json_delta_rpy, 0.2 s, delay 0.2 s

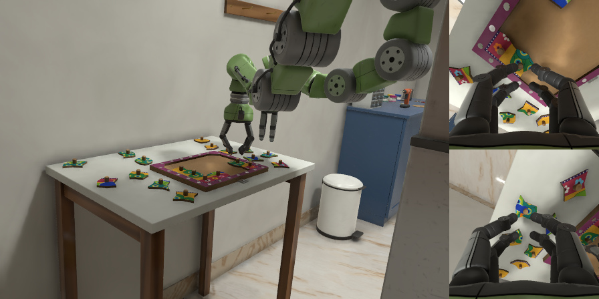R 516 -301 74, 0 0 -100, -51 86 0, 20, tips 18 -18 147, 18 19 147, -18 18 146, -18 -18 146. L 504 -110 59, -1 1 -100, 73 68 0, 20, tips 18 18 147, 18 -18 147, -18 -17 147, -18 17 147. Base. Camera -220 803 363, 62 -74 -26, -75 -66 7

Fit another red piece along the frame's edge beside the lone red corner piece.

{"right": {"position": {"x": -17.1, "y": 15.0, "z": 0.6}, "rotation": {"roll": -0.1, "pitch": -0.2, "yaw": 0.7}}, "left": {"position": {"x": 3.2, "y": 59.9, "z": 0.5}, "rotation": {"roll": -0.2, "pitch": -0.1, "yaw": -0.3}, "grip": 0.15}}
